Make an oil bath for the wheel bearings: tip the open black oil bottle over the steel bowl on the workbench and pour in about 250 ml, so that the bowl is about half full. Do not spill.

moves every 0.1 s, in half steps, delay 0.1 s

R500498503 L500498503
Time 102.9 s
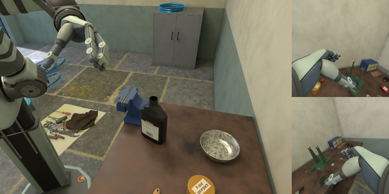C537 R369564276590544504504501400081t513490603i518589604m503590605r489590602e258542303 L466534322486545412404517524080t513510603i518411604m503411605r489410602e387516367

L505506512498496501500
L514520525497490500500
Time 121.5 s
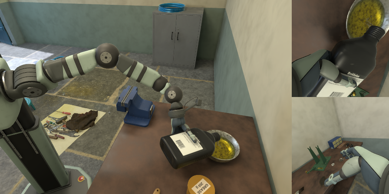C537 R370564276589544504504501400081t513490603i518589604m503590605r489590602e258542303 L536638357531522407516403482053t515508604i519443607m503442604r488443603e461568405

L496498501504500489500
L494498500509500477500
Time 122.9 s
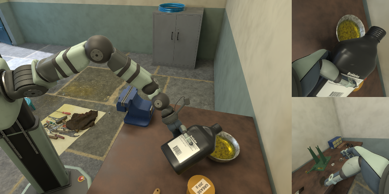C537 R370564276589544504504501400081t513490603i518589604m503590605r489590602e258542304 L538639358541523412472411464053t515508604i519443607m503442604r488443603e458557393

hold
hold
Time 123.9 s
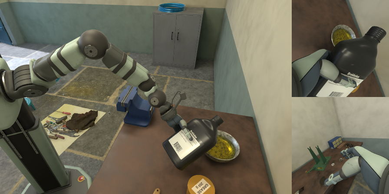C537 R370564276589544504504501400081t513490603i518589604m503590605r489590602e258542304 L539631359544523413456421457053t515508604i519443607m503442604r488443603e455551389

L474496522514500467500
L473498524515500466500
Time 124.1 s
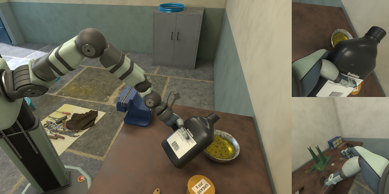C537 R370564276589544504504501400081t513490603i518589604m503590605r489590602e258542304 L537631361546521414448428454053t515508604i519443607m503442604r488443603e455549388

L473496524514498464500
L471496525512498465500
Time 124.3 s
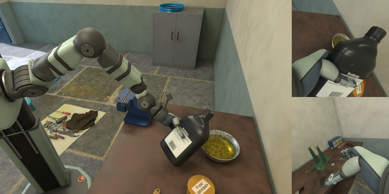C537 R370564276589544504504501400081t513490603i518589604m503590605r489590602e258542304 L534631364550520416437441449053t514508604i519443607m503442604r488443603e454549386

L468496528514498467500
L467498529514496467500
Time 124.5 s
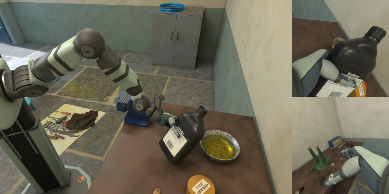C537 R370564276589544504504501400081t513490603i518589604m503590605r489590602e258542304 L532630366552518417432449447053t514509604i519443607m503442604r488443603e455549386

L465496530515494466500
L462498533515492466500
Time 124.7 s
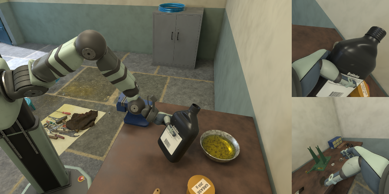C537 R370564276589544504504501400081t513490603i518589604m503590605r489590602e258542304 L528630370556515419427463442053t514509604i519443607m503442604r488443603e456552385

L459496535515488468500
L453498538515484471500
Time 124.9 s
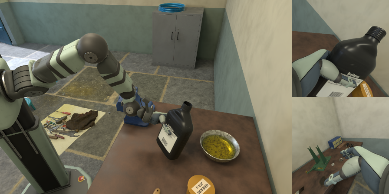C537 R370564276589544504504501400081t513490603i518589604m503590605r489590602e258542304 L525630372560514421425473439053t515509604i519443607m503442604r488443603e456553384

L452498539513480475500
L449498542513474478500
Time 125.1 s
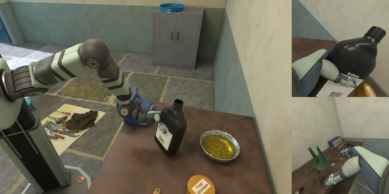C537 R370564276589544504504501400081t513490603i518589604m503590605r489590602e258542304 L520630378567511427428487432053t515509604i519443607m503442604r488443603e458559379

L452496542510470484500
L456498538506470489500
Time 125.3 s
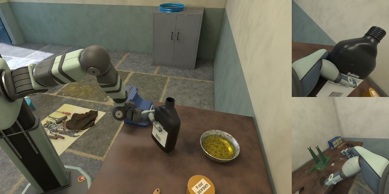C537 R370564276589544504504502400081t513490603i518589604m503590605r489590602e258542304 L515630382575509434434496425053t515509604i519443607m503442604r488443603e459560380

L464502532503472495500
L467506526502474496500
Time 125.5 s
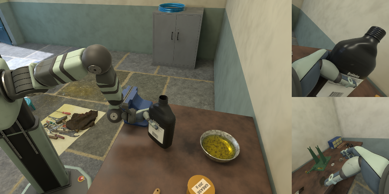C537 R370564276589544504504501400081t513490603i518589604m503590605r489590602e258542304 L511630386582508443443499418053t515509604i519443607m503442604r488443603e459560386

L473512521500478497500
L479520516502482499500
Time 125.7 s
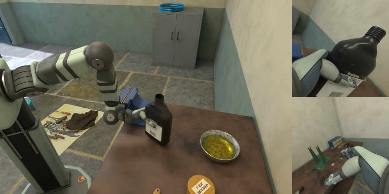C537 R370564276589544504504501400081t513490603i518589604m503590605r489590602e258542304 L508631389587508451451500413053t515509604i519443607m503442604r488443603e460562391

L487522509502490499500
L493520504500496497500
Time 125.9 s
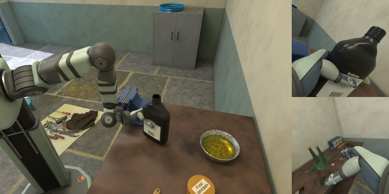C537 R370564276589544504504501400081t513490603i518589604m503590605r489590602e258542303 L507634391590508457456501410053t515509604i519443607m503442604r488443603e461565393

L497512503
L497504503
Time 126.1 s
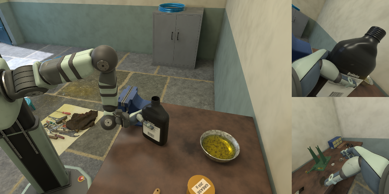C537 R370564276589544504504501400081t513490603i518589604m503590605r489590602e258542303 L507636391590507457457501410053t515509604i519443607m503443604r488443603e462567393

hold
hold
